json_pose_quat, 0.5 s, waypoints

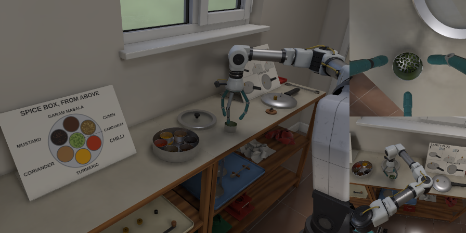R 555 -240 69, 0 0 -100, 35 -94 0, 73, tips 0 -43 199, 38 21 200, -37 21 199. Base. Camera -110 709 656, 66 -59 -46, -66 -75 0
{"arm": {"position": [0.555, -0.240, 0.069], "rotation": [0.002, 0.984, 0.177, 0.000], "gripper": 0.073, "thumb": [0.000, -0.043, 0.199], "index": [0.038, 0.021, 0.200], "middle": [-0.037, 0.021, 0.199]}, "base": [0.000, 0.000, 0.000]}

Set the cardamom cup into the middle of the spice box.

{"arm": {"position": [0.556, -0.239, 0.037], "rotation": [0.003, 0.984, 0.180, 0.000], "gripper": 0.067, "thumb": [0.000, -0.038, 0.199], "index": [0.032, 0.018, 0.199], "middle": [-0.032, 0.018, 0.199]}, "base": [0.000, 0.001, 0.000]}
